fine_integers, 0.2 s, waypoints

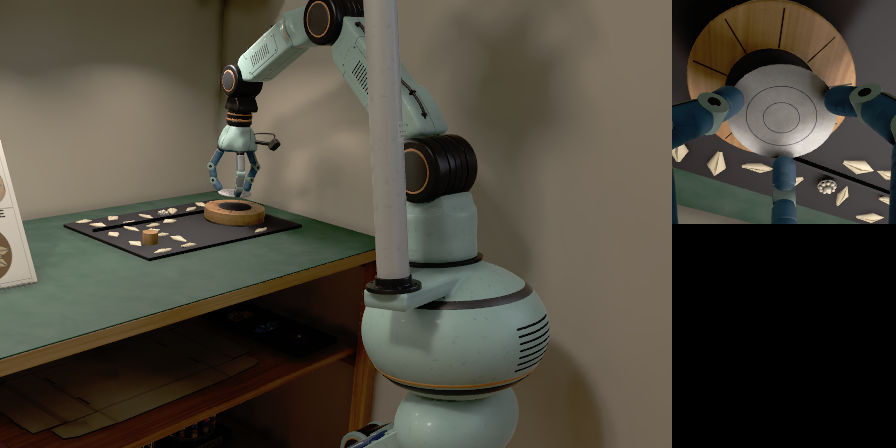R 556 -87 88, 1 1 -100, 6 100 1, 60, tips 0 -38 147, 33 19 146, -33 19 146. Base. Camera -804 1252 518, 60 -76 -25, -77 -63 9
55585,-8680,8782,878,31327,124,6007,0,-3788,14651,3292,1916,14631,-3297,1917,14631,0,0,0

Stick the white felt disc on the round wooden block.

55797,-9710,8781,880,31307,27,4513,0,-3121,14513,2405,1414,14423,-2410,1416,14424,-23,2,-1
